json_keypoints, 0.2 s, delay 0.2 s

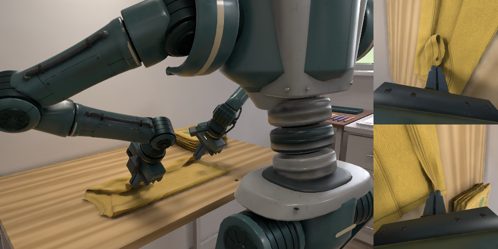R 453 -68 828, 59 12 -80, 78 14 60, 2. L 331 221 846, 61 11 -78, -77 -13 -62, 2. Base. Camera -388 488 1186, 83 -51 -23, -53 -85 -2
{"right": {"points": [382.3, -82.2, 923.6, 444.6, -70.0, 821.1, 462.2, -66.8, 834.7]}, "left": {"points": [258.0, 207.7, 940.5, 322.8, 219.3, 839.6, 339.8, 222.3, 853.3]}, "base": [0.0, 0.0, 0.000]}

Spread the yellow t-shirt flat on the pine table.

{"right": {"points": [381.9, -82.8, 919.8, 443.9, -70.7, 817.1, 462.6, -67.3, 831.5]}, "left": {"points": [256.1, 207.6, 926.0, 320.1, 219.1, 824.5, 338.5, 222.2, 839.2]}}
